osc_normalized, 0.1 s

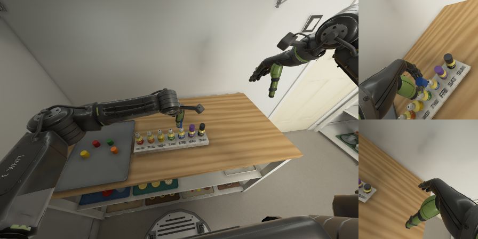R 468 -394 1119, 0 0 -100, 100 0 0, 96, tips 15 -12 123, 21 106 124, 4 106 125, -13 107 122, -28 104 102. L 501 -76 933, 0 0 -100, -94 34 0, 20, tips 15 -29 124, 23 -64 125, 6 -64 124, -10 -42 56, -22 -42 51. Base. Camera 103 -16 1359, 69 -10 -71, -15 -99 0

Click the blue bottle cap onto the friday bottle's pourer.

[0.000, 0.000, 0.000, 0.000, 0.000, 0.000, -1.00, 0.000, 0.000, 0.000, 0.000, 0.000, 0.000, 0.000, 0.000, 0.000, 0.000, 0.000, 0.000, 0.000, 0.000, 0.000, 0.002, -0.010, -0.007, 0.000, 0.000, 0.000, 0.90, 0.000, 0.000, 0.000, 0.000, 0.000, 0.000, 0.000, 0.000, 0.000, 0.000, 0.000, 0.000, 0.000, 0.000, 0.000, 0.000, 0.000, 0.000]
